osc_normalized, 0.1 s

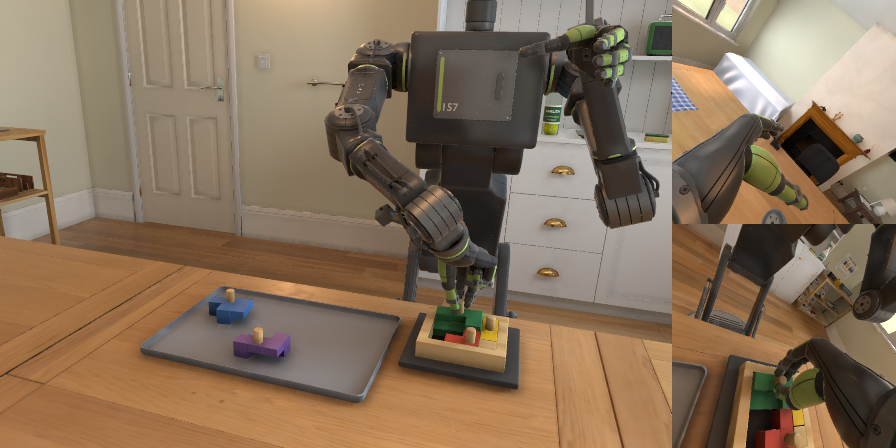R 452 6 833, -8 7 -99, -88 46 10, 7, tips 15 36 124, 24 57 125, 6 57 125, -10 43 56, -22 42 51. L 506 107 1239, 68 -71 -17, -73 -69 -2, 96, tips 15 12 123, 21 -106 124, 4 -106 125, -13 -107 122, -28 -104 102. Camera 1300 -6 1226, -93 -22 -30, -24 97 2

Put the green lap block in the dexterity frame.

[-0.005, 0.004, -0.012, 0.002, 0.010, 0.000, 1.00, 0.006, 0.005, -0.002, 0.000, 0.000, 0.000, 0.000, 0.000, 0.000, 0.000, 0.000, 0.000, 0.000, 0.000, 0.000, 0.001, 0.003, -0.001, 0.000, 0.000, 0.000, -1.00, 0.000, 0.000, 0.000, 0.000, 0.000, 0.000, 0.000, 0.000, 0.000, 0.000, 0.000, 0.000, 0.000, 0.000, 0.000]
